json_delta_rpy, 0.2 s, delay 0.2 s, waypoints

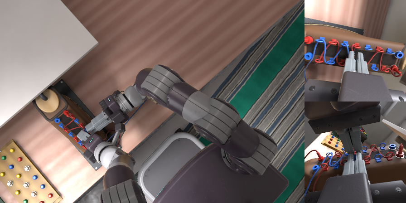R 441 91 1014, 17 98 -7, 70 -7 71, 5. L 443 124 1016, 71 15 -69, 70 -7 71, 6. Base. Camera 258 -5 2266, 8 -9 -99, -73 -69 0

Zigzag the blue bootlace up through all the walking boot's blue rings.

{"right": {"position": {"x": -0.2, "y": 0.0, "z": 0.1}, "rotation": {"roll": 0.1, "pitch": 0.0, "yaw": 0.1}, "grip": 0.17}, "left": {"position": {"x": -0.4, "y": -0.1, "z": -0.1}, "rotation": {"roll": -0.1, "pitch": -0.3, "yaw": -0.3}, "grip": 0.01}, "base": {"forward": 0.3, "left": 0.1, "turn_left": 0.0}}
